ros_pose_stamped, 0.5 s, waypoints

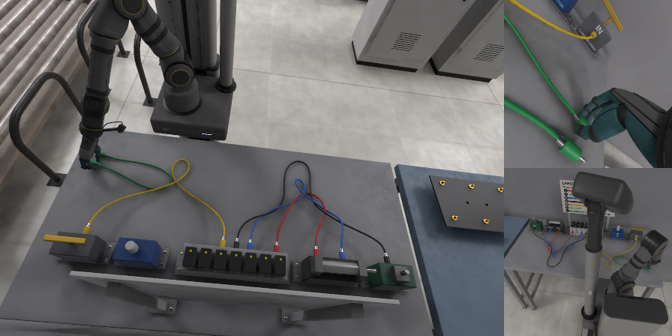R 358 -242 14, -3 -13 -99, 97 -25 0, 15, tips 13 26 105, 20 53 106, 5 53 106. Base. Camera 805 241 825, -52 6 -85, -6 99 11
pose: {position: {x: 0.3584, y: -0.2415, z: 0.0137}, orientation: {x: 0.788, y: 0.612, z: -0.051, w: 0.042}}
gripper: {position: 0.0145}
thumb: {thumb_x: 0.0129, thumb_y: 0.0258, thumb_z: 0.1047}
index: {index_x: 0.0201, index_y: 0.0532, index_z: 0.1058}
middle: {middle_x: 0.0052, middle_y: 0.0527, middle_z: 0.1056}
base: {forward: 0.0000, left: 0.0000, turn_left: 0.000}

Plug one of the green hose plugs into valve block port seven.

pose: {position: {x: 0.3572, y: -0.2414, z: 0.0122}, orientation: {x: 0.788, y: 0.612, z: -0.053, w: 0.040}}
gripper: {position: 0.0000}
thumb: {thumb_x: 0.0144, thumb_y: 0.0452, thumb_z: 0.0980}
index: {index_x: 0.0184, index_y: 0.0416, index_z: 0.1024}
middle: {middle_x: 0.0052, middle_y: 0.0427, middle_z: 0.1018}
base: {forward: 0.0000, left: -0.0001, turn_left: 0.000}
